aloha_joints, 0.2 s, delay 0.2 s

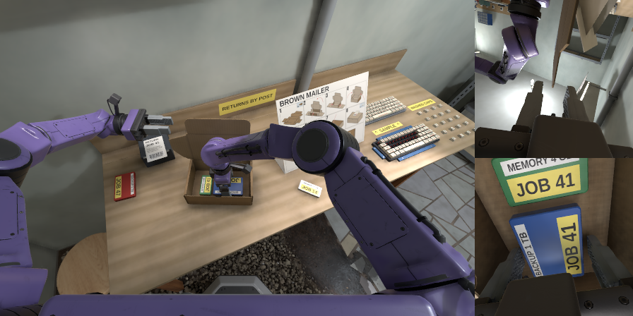R joints 94 -15 39 61 -42 -66 -7, 494 35 789, 0 -14 -99, 100 -3 0, 88. L joints 95 39 37 56 72 -109 90, 582 221 1020, -3 -100 0, 100 -3 -1, 30. Torso joints 792. Base. Head 0 55. Camera 122 0 1497, 57 0 -82, 0 -100 0
[1.657, 0.684, 0.649, 0.969, 1.259, -1.903, 1.562, 0.32, 1.635, -0.255, 0.688, 1.072, -0.732, -1.151, -0.115, 0.93, 0.792, 0.000, 0.000, 0.000, 0.001, 0.959]

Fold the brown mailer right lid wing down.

[1.661, 0.686, 0.647, 0.975, 1.257, -1.900, 1.558, 0.32, 1.734, -0.230, 0.714, 1.163, -0.697, -1.172, -0.093, 0.93, 0.792, 0.000, 0.000, 0.000, 0.001, 0.958]
